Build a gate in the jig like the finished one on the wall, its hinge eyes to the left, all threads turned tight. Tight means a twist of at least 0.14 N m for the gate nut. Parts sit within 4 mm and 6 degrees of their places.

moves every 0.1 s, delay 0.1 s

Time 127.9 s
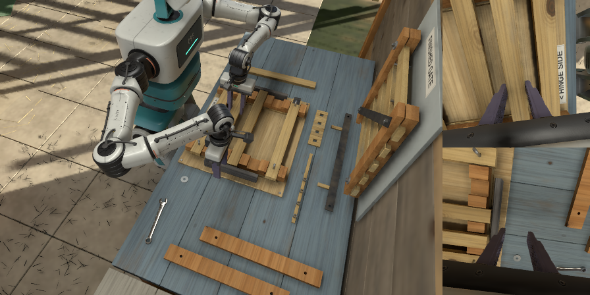C555 R499728386500600500463500407048e429670360 L515744468500600500407500537039e548679536

L500505500
L500505500
L500505500
L500505500
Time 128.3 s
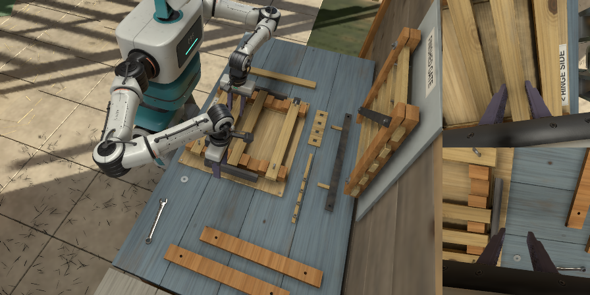C555 R499728386500600500463500407048e429670360 L515746468500600500407500537039e548681536

L500503500
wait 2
L500501500499500500510
L500501500499500500509
hold
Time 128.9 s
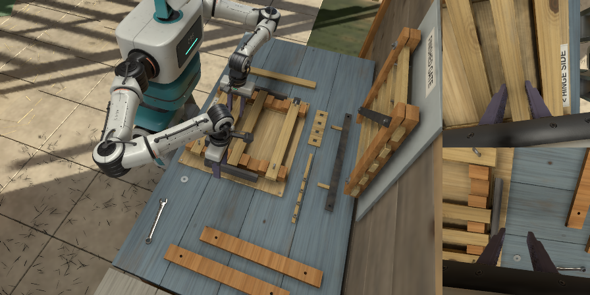C555 R499728386500600500463500407048e429670360 L515747468500600500407500537039e548681536

hold
hold
hold
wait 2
L500489500500500500506
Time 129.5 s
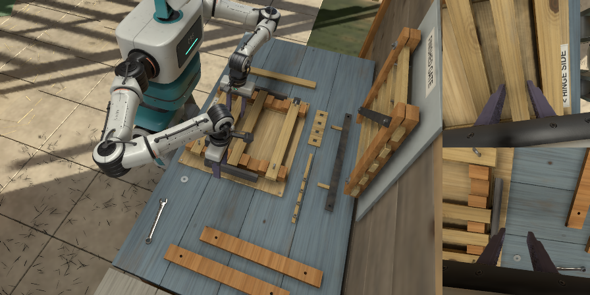C555 R499728386500600500463500407048e429670360 L515748468500600499407500537048e548682537

L501479502500499500500
L504476515500493500500
L508478530501487500500e505486530
L511486539501479500500e504489541
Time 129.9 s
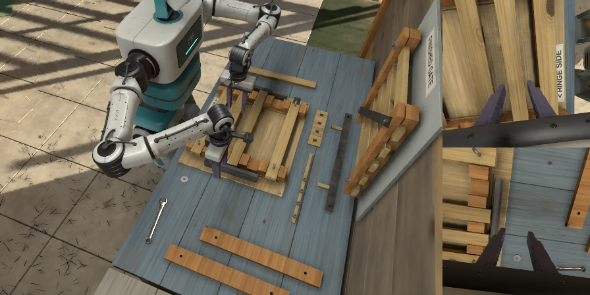C555 R499728386500600500463500407048e429670360 L516740471500600499405500532052e548678540

L513493544500473501500
L513496546500470501500
L513497546501470500500
L513497545501470500500
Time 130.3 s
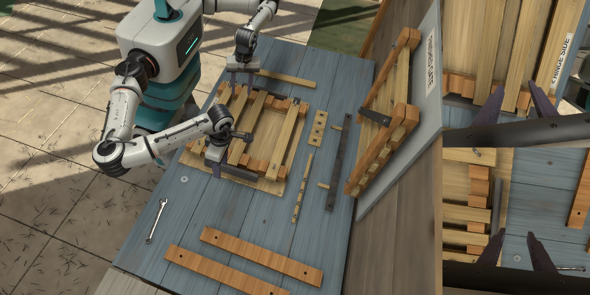C555 R499728386500600500463500407048e429669360 L522736490500600498400500494054e548675561

L513497545501470501500
L514496546501470501500
L514496546501470500500
L513497545501471500500
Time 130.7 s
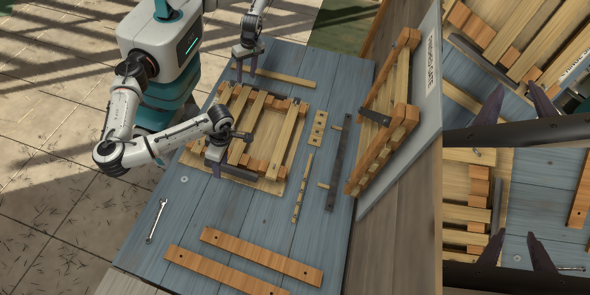C555 R499728386500600500463500407048e429669360 L528734510500600499413499450054e541674585

L513496545501471500500
L513496546501470501500
L513496545501471501500
L513497542501479500500
